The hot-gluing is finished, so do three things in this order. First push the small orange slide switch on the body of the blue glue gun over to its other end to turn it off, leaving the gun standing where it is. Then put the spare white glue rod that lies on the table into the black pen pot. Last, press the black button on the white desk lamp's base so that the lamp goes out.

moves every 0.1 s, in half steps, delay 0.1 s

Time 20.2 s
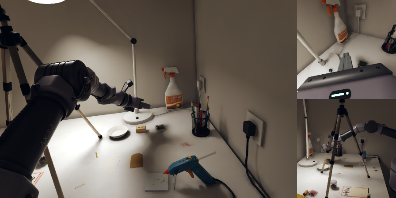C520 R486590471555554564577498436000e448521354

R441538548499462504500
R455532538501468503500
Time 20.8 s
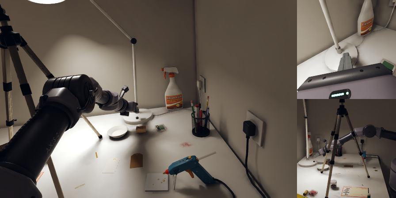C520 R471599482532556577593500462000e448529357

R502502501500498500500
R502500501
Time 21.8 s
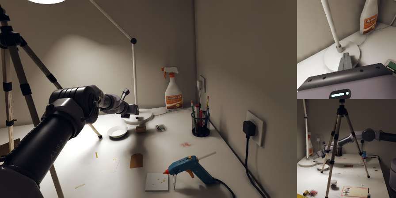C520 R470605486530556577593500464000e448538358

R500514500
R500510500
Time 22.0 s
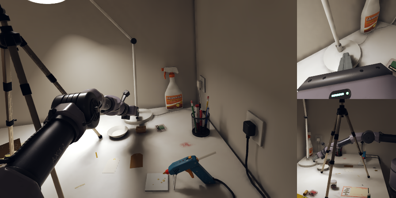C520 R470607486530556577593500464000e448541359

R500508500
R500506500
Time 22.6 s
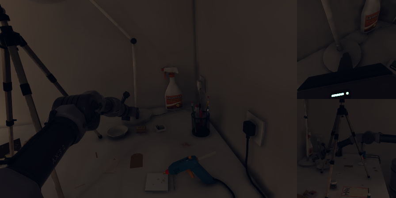C520 R470608486530556577593500464000e448542359

R496454488500500500540
R492438482498500499540
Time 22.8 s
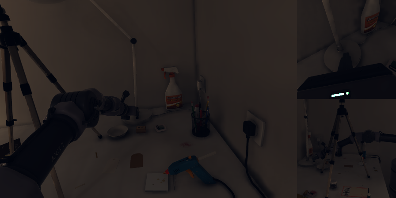C520 R470605486530555578593500464000e448539358

R488432476498500499540
R489434472499502502540
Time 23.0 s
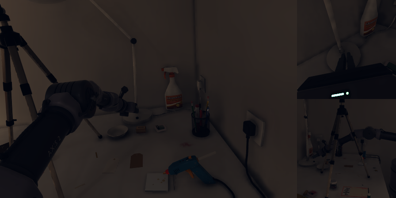C520 R469598484530555578593500464019e448531357

R490436466499502502540
R490440464498500499540
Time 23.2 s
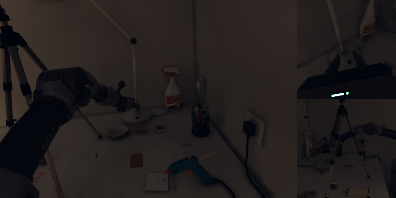C520 R468591481530555578593500464058e447522355

R492454471498500499531
R495470481
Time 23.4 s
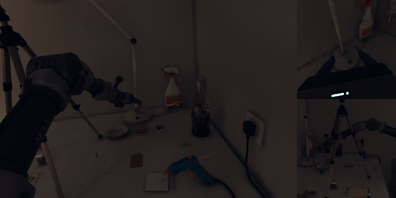C520 R466584477530555578593500464098e446514352

R497486490
R500496496
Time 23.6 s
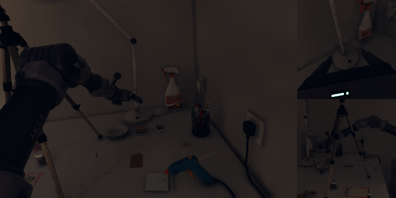C520 R466580475530556577593500464110e446510350

hold
hold
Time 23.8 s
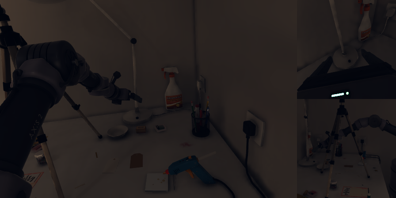C520 R466580475530556577593500464110e446509349

hold
hold
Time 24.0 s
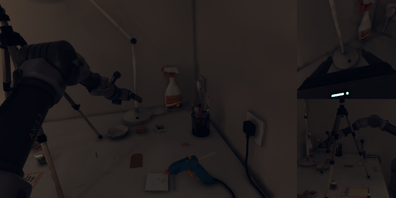C520 R466580475530556577593500464110e446509349

hold
hold
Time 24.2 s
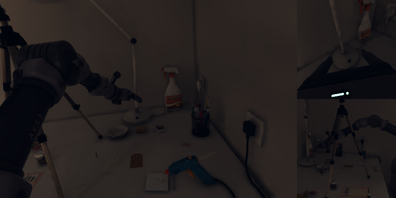C520 R466580475530556577593500464110e446509349

hold
hold
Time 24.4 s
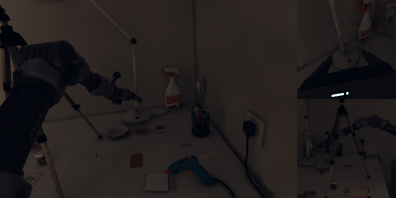C520 R466580475530556577593500464110e446509349

done
